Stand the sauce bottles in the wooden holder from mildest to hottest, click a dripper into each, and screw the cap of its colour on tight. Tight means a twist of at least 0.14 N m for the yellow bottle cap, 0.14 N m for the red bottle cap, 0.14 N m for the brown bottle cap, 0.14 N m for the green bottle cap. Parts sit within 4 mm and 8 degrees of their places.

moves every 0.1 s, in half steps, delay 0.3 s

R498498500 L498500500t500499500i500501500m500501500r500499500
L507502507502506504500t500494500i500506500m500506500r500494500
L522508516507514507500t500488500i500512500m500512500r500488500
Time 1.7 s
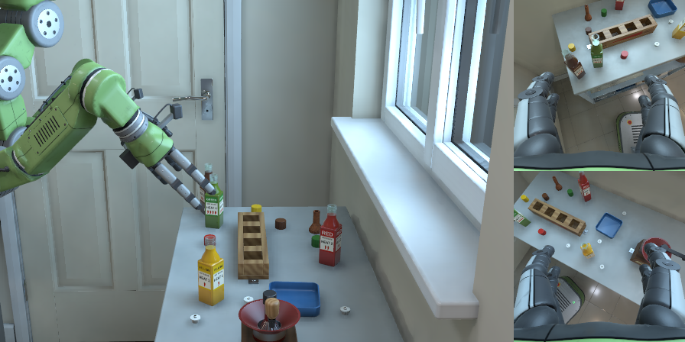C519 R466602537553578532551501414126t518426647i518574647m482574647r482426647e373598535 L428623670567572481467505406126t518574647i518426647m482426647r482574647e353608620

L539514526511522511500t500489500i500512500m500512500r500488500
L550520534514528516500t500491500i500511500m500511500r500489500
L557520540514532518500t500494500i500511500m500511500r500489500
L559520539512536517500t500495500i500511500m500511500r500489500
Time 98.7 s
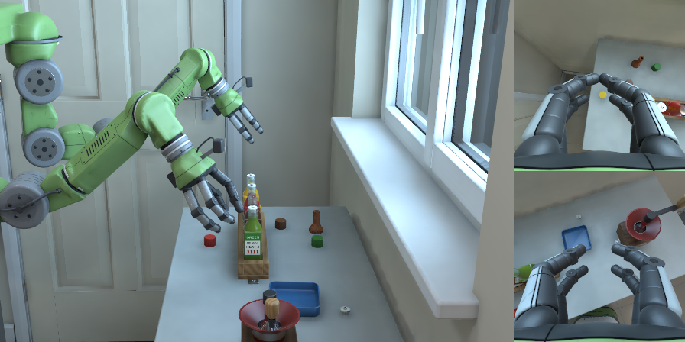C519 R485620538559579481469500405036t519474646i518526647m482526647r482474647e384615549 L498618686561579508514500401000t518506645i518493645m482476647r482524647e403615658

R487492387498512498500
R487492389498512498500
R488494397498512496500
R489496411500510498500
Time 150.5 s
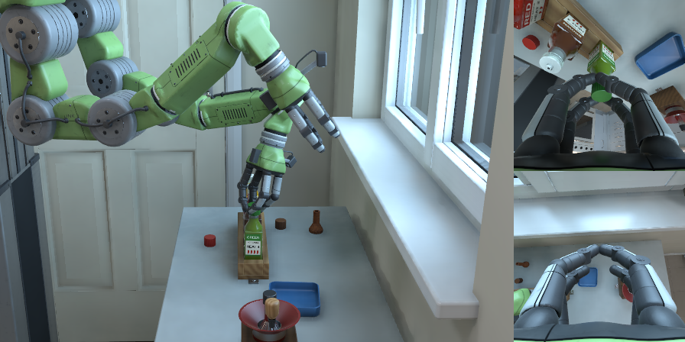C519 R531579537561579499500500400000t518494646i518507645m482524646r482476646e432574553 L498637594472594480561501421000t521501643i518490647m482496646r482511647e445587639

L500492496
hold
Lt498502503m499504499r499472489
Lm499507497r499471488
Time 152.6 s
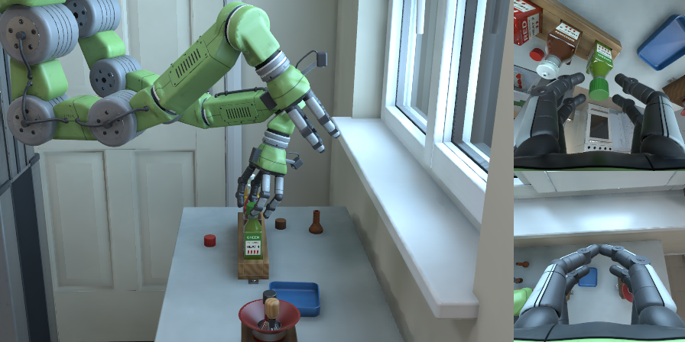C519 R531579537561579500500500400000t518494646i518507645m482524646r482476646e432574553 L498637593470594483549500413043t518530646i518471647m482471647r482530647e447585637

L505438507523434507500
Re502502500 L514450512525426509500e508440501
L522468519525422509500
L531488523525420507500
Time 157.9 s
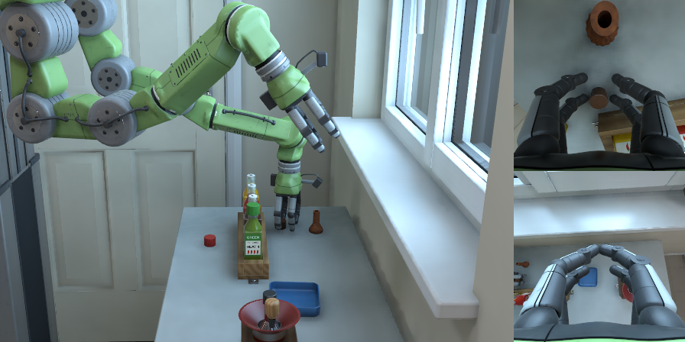C519 R531579537561579500500500400000t518494646i518507645m482524646r482476646e432574553 L521673656499600500477500403031t518524646i518476647m482475647r482524647e448585659

Lt500478490i500531484m500533484r500467484
Lt500471483i500541473m500545472r500455472
Lt500484491i500523486m500538479r500462479
Lt500511505i500484507m500502501r500499501
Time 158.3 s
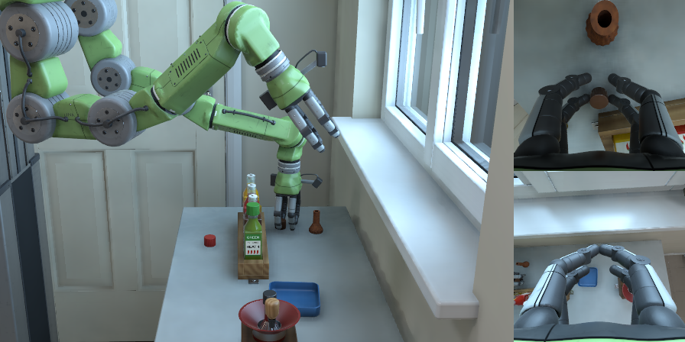C519 R531578537561579500500500400000t518494646i518507645m482524646r482476646e432574553 L521673656499600500477500403019t518518646i518483646m482479646r482521646e448585659

Li500483508m500502502
Lt500511504r500498501
Lt500505502m500504500r500496500
Lm500505499
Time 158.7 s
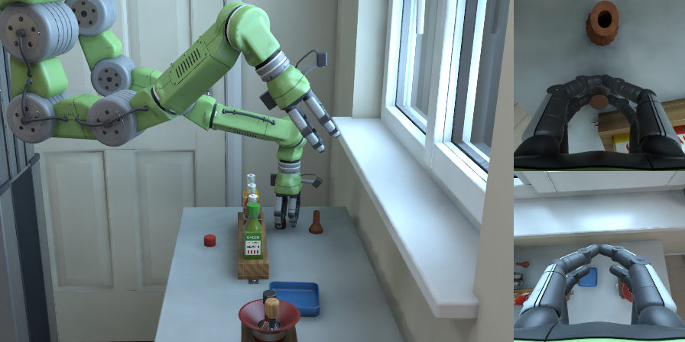C519 R531579537561579500500500400000t518494646i518507645m482524646r482476646e432574553 L521673656499600500477500403000t518509642i518497640m482480646r482520646e448585659

L498498500r500495499
L498486500t500499500m500506499r500494499
L498472500i500501500m500507498
L498454500t500499500r500493499
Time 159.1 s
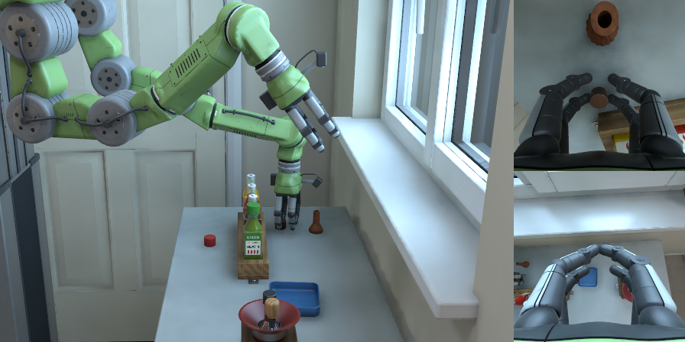C519 R531578537561579500500500400000t518494646i518507645m482524646r482476646e432574553 L521673656499600500477500403022t518519647i518482647m482479648r482521648e448585659

L496448500m500508498r500493498
L498462500m500508497r500492497
hold
Lm500509497r500491497
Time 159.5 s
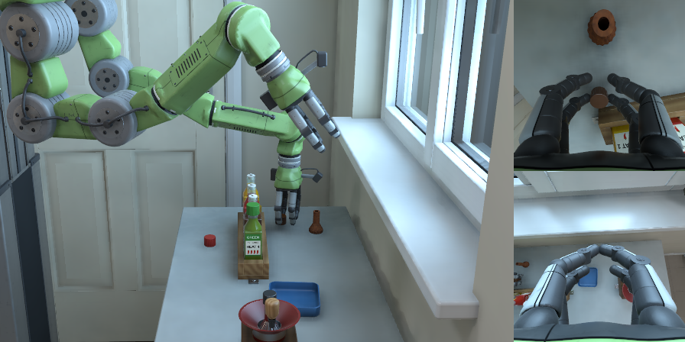C519 R531579537561579500500500400000t518494646i518507645m482524646r482476646e432574553 L521668656499600500477500403021t518519647i518482647m482479648r482521648e447583659

Lm500509497
Lr500490497
Lm500510497
L496494498r500489496
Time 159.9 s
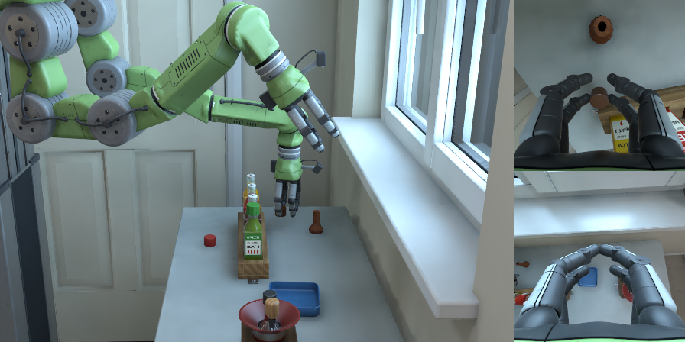C519 R531578537561579500500500400000t518494646i518507645m482524646r482476646e432574553 L521663656499600500477500403020t518518647i518482647m482480647r482521648e446582659

L492476485m500510496
L490456465500498498500m500511496r500488496
L485440443e485490478
Re502502500 L479432428500496500500m500512496r500488496e487482473
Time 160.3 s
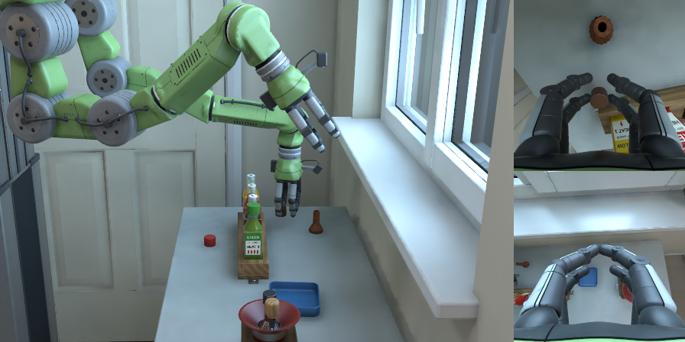C519 R531579537561579500500500400000t518494646i518507645m482524646r482476646e432574553 L521663656499600500477500403020t518518647i518482647m482480647r482521647e446582659

L474428420
L472430417500496502500m500513496r500487496
L470432415500496502500r500487495e490484469
L468434417
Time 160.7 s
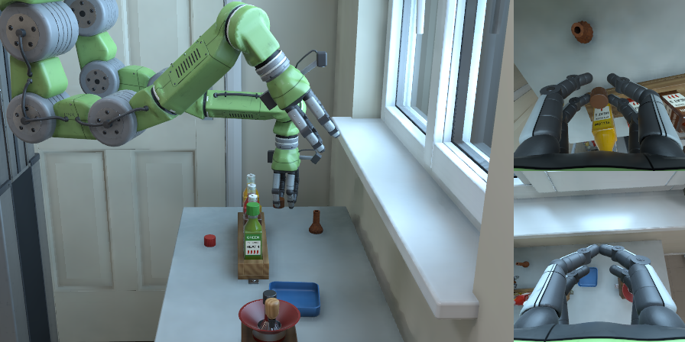C519 R531579537561579499500500400000t518494646i518507645m482524646r482476646e432574553 L519652645500600500478500402020t518518647i518482647m482480647r482520647e442579655

L462434418498496502500m500514495r500486495
L456438421498496502500
L450448431m500515495r500486495
L451460445500498500500e478488483
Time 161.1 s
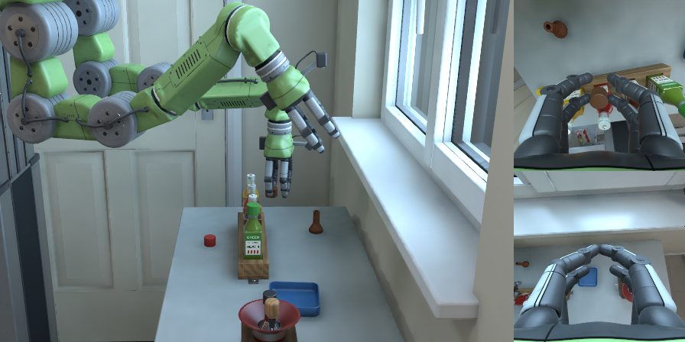C519 R531579537561579500500500400000t518494646i518507645m482524646r482476646e432575553 L513637627501600501480501402020t518518647i518482647m482480647r482520647e438575649

Re504500500 L466486466m500516495r500485495e487508490
L482510486
L492514497
Lm500517494r500484495
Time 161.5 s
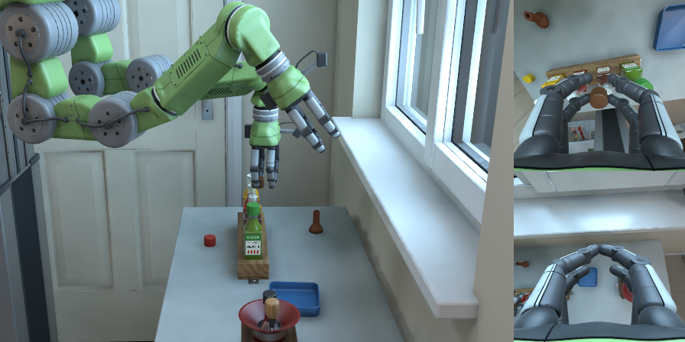C519 R531579537561579500500500400000t518494646i518507645m482524646r482476646e432575553 L504626613501600500483500402020t518518647i518482647m482480647r482520647e433570644

L498500502
hold
Lm500518494r500483494
L498500502
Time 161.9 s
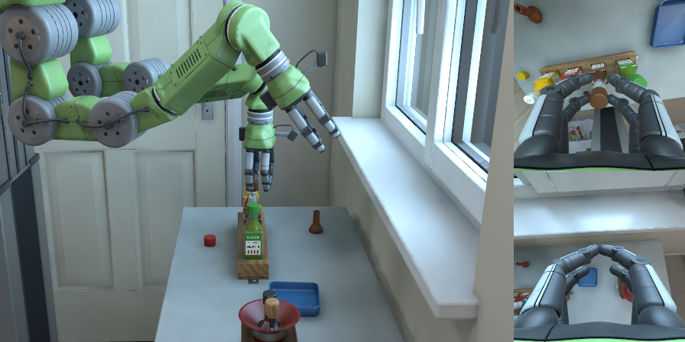C519 R531579537561579500500500400000t518494646i518507645m482524646r482476646e433575553 L502628610501600500483500401020t518518647i518482647m482480647r482520647e432572644

L500510502
L500520502500498502500m500519494r500482494
L500522502m500519493
L498520500r500481493
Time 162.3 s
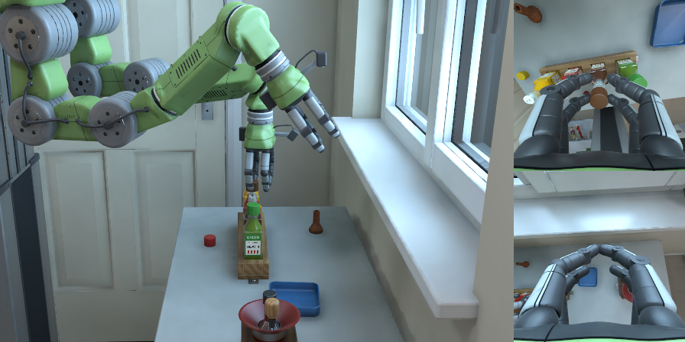C519 R531578537561579500500500400000t518494646i518507645m482524646r482476646e433575553 L502628610500600500483500401020t518518647i518482647m482480647r482520647e432572644

L498516500m500519493
L496514500m500520493
L498508502m500520492r500480493
hold
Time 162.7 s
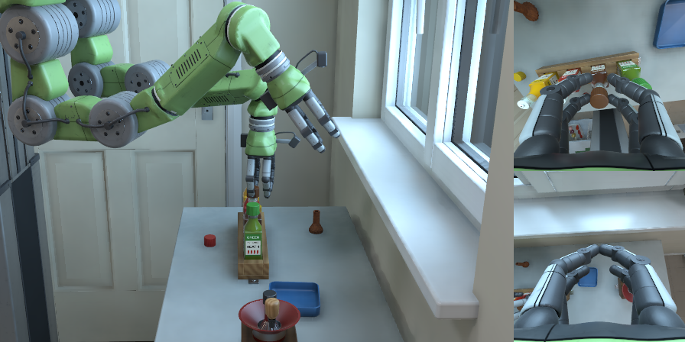C519 R531579537561579500500500400000t518494646i518507645m482524646r482476646e433575553 L502632610499600500484500401020t518518647i518482647m482480647r482520647e432574644

hold
Lr500479492
L496502500500506498500m500521492
L496502497500534498500
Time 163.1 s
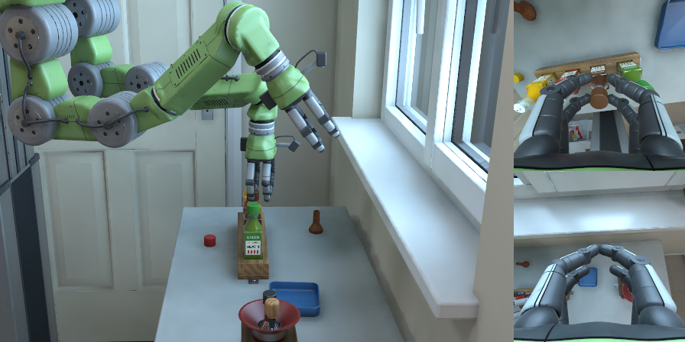C519 R531578537561579500500500400000t518494646i518507645m482524646r482476646e433575553 L502634610499600500484500401020t518518647i518482647m482480647r482520647e432574644

L493502491500568500500
L489502489500596500500r500478492
L486502488500610500500m500522491
L483502490500616500500
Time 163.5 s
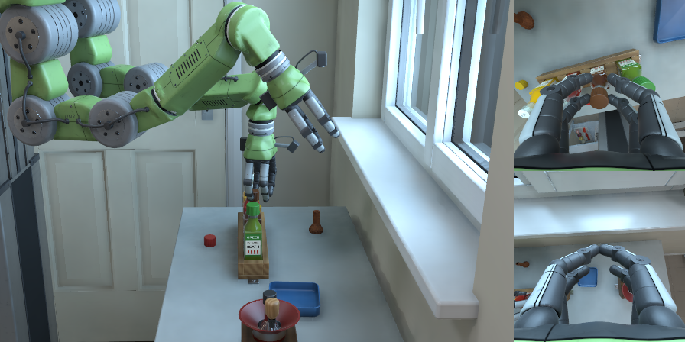C519 R531579537561579500500500400000t518494646i518507645m482524646r482476646e433575553 L502634610500600500468500405020t518518647i518482647m482480647r482520647e432575644

L481502494500616500500r500477491
L480502498498616502500
L480502500500616502500
L480502504500616500500m500523491r500476491
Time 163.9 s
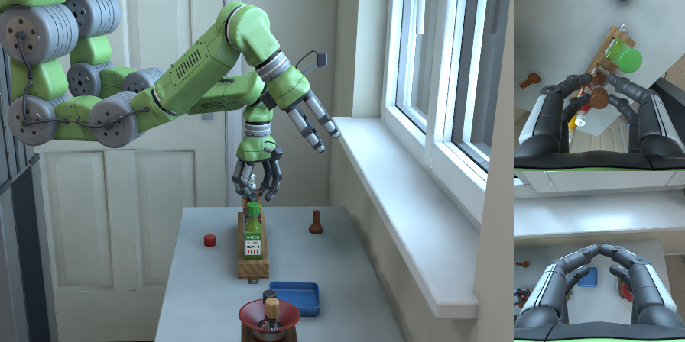C519 R531579537561579500500500400000t518494646i518507645m482524646r482476646e433575553 L499634607500600500411501455020t518518647i518482647m482480647r482520647e431578643

L481502508500616500500
L483502512500616500500m500523490
L486502514500616500500r500475490
L488502516500616502500
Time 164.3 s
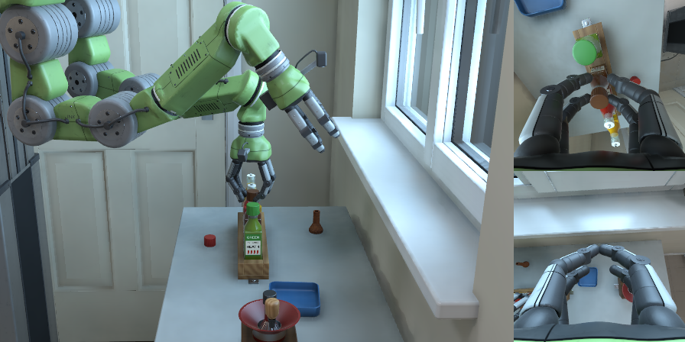C519 R531579537561579500500500400000t518494646i518507645m482524646r482476646e433575553 L496634607500600500407500536020t518518647i518482647m482481647r482520647e429582643

L490502517500616502500
L496502519500616500500m500524490r500474490
L498502520500616500500
L502502520500616502500
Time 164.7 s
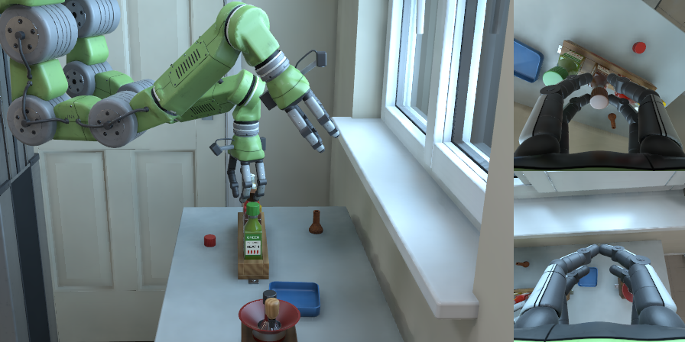C519 R531579537561579500500500400000t518494646i518507645m482524646r482476646e433575553 L493635610500600500465500594020t518518647i518482647m482481647r482520647e426586645

L506502517500616502500r500474489
L510502515500614500500r500473489
L512502513500616500500
L513502509500616500500m500525490
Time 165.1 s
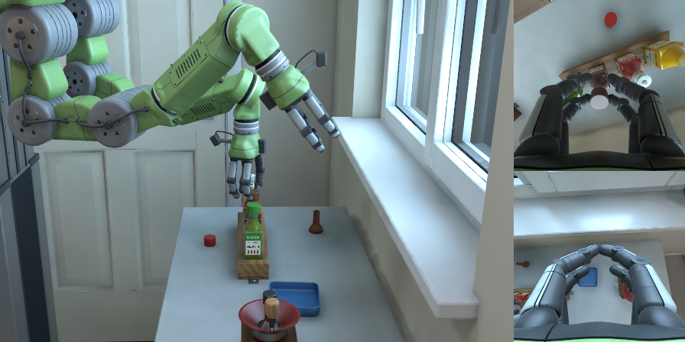C519 R531578537561579500500500400000t518494646i518507645m482524646r482476646e433575553 L494635613500600500546500589020t518518647i518482647m482481647r482520647e426590646

L515502506500616500500r500472489
L514502502500616500500m500525489r500472488
L514502498500616500500
L513502494500614498500m500526489r500472488
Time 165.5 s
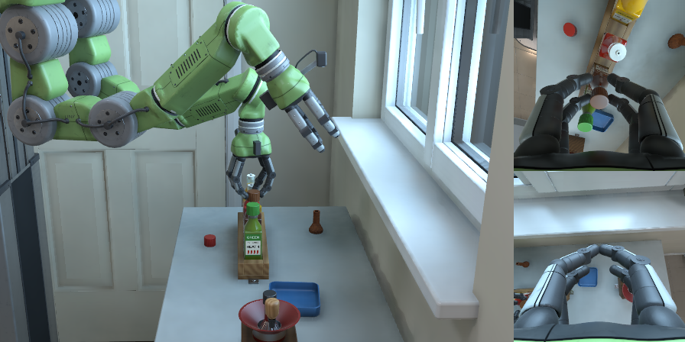C519 R531578537561579499500500400000t518494646i518507645m482524646r482476646e433575553 L496635616500600500597500526020t518518647i518482647m482481647r482520647e428593646

L513502492500614498500
L511500491500604498500r500472488
L507500491500588500500
L503500494500554500500m500527488
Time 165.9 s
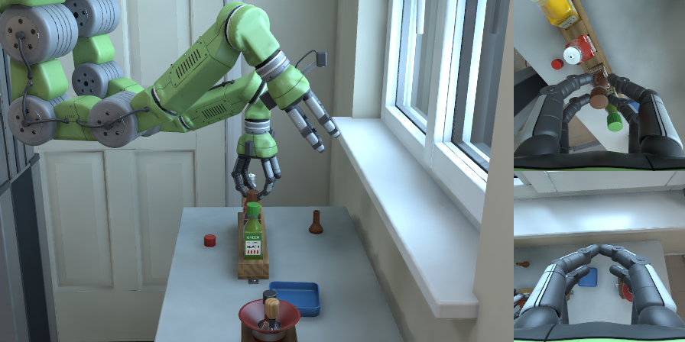C519 R531579537561579499500500400000t518494646i518507645m482524646r482476646e433575553 L500635615500600499584500446020t518518647i518482647m482480647r482519647e432595645

Lr500471487
hold
Lm500528488
Lt500511500i500490500m500506498r500493497
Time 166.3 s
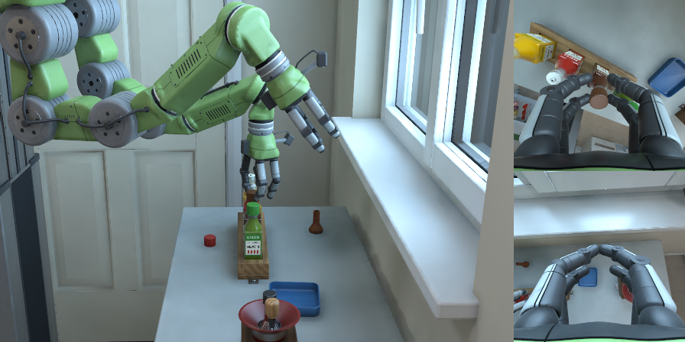C519 R531579537561579500500500400000t518494646i518507645m482524646r482476646e433575553 L502635613499600500546500411020t518518647i518482647m482480647r482519647e435596644

Li500488500m500488500r500512500
Lr500511499
Lm500488499r500512499
Lm500494500r500507500
Lm500499500r500502501
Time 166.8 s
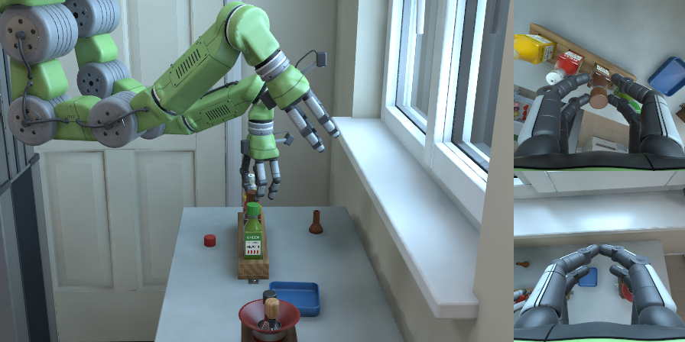C519 R531579537561579500500500400000t518494646i518507645m482524646r482476646e433575553 L501635613499600500546500411035t518526647i518476647m482478647r482521646e435596644

Lm500503500r500499501
hold
Lr500498500
L498500502
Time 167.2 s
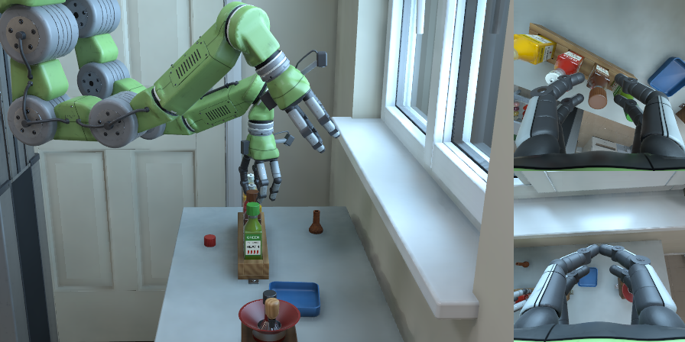C519 R531579537561579500500500400000t518494646i518507645m482524646r482476646e433575553 L502635613500600500546500411043t518529647i518471647m482468647r482532647e435597644

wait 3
L495498507500466500500
L491498511500428500500
L485498512500402500500
L483498510500392500500
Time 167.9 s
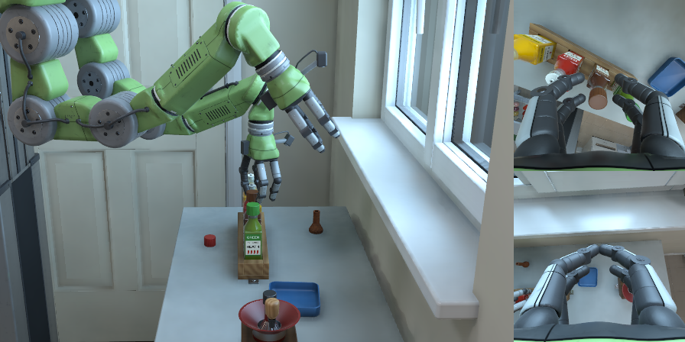C519 R531579537561579500500500400000t518494646i518507645m482524646r482476646e433575553 L502635613500600500548500412043t518529647i518471647m482470646r482530647e435597644

L481498508502386500500
L481498506502384500500
L480500502500384500500
L482500498500384500500
